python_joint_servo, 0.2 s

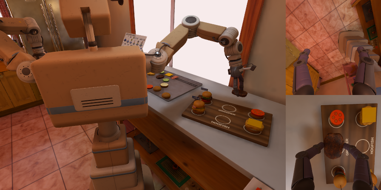R joints 128 42 79 95 51 23 -12, -3 -736 130, -26 -21 -94, -64 77 1, 48, tips 0 -32 146, 0 33 147. L joints -23 136 38 115 -73 38 -124, 330 369 210, 0 0 -100, 0 -100 0, 126, tips 0 75 146, 0 -74 147. Torso joints 482. Base. Camera -713 -129 572, 87 -9 -49, -13 -99 -5
right.servo_j([2.234, 0.733, 1.385, 1.658, 0.887, 0.396, -0.208])
right.gripper.move(0.048)
right.move_thumb(0.000, -0.032, 0.146)
right.move_index(0.000, 0.033, 0.147)
left.servo_j([-0.396, 2.373, 0.655, 2.008, -1.282, 0.671, -2.172])
left.gripper.move(0.126)
left.move_thumb(0.000, 0.075, 0.146)
left.move_index(0.000, -0.074, 0.147)
torso.move(0.482)
base.move(0.000, 0.000, 0.000)

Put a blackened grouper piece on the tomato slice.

right.servo_j([2.298, 0.903, 1.317, 1.517, 0.897, 0.354, -0.277])
right.gripper.move(0.034)
right.move_thumb(0.000, -0.028, 0.146)
right.move_index(0.000, 0.026, 0.146)
left.servo_j([-0.397, 2.374, 0.655, 2.008, -1.282, 0.670, -2.171])
